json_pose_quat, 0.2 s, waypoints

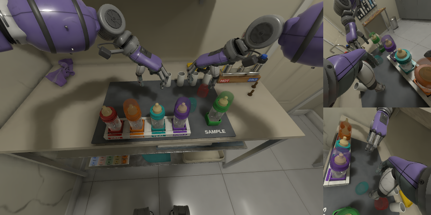R 520 -171 174, 0 0 -100, 56 83 0, 63, tips 14 8 124, 24 85 125, 6 86 125, -10 40 66. L 522 17 172, 1 0 -100, 11 99 0, 62, tips 15 -8 124, 23 -86 126, 6 -85 125, -10 -40 66. Base. Head -3 53. Camera 166 -3 489, 61 -3 -80, -5 -100 0
{"right": {"position": [0.520, -0.171, 0.174], "rotation": [0.002, -0.295, -0.955, 0.001], "gripper": 0.063, "thumb": [0.014, 0.008, 0.124], "index": [0.024, 0.085, 0.125], "middle": [0.006, 0.086, 0.125], "ring": [-0.010, 0.040, 0.066]}, "left": {"position": [0.522, 0.017, 0.172], "rotation": [0.003, 0.056, 0.998, -0.001], "gripper": 0.062, "thumb": [0.015, -0.008, 0.124], "index": [0.023, -0.086, 0.126], "middle": [0.006, -0.085, 0.125], "ring": [-0.010, -0.040, 0.066]}, "base": [0.000, 0.000, 0.000], "head": [-0.048, 0.920]}

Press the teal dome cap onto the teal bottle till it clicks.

{"right": {"position": [0.567, -0.210, 0.141], "rotation": [-0.002, -0.295, -0.956, 0.002], "thumb": [0.015, 0.007, 0.124], "middle": [0.007, 0.086, 0.125], "ring": [-0.010, 0.041, 0.065]}, "left": {"position": [0.521, -0.047, 0.152], "thumb": [0.015, -0.009, 0.124]}}
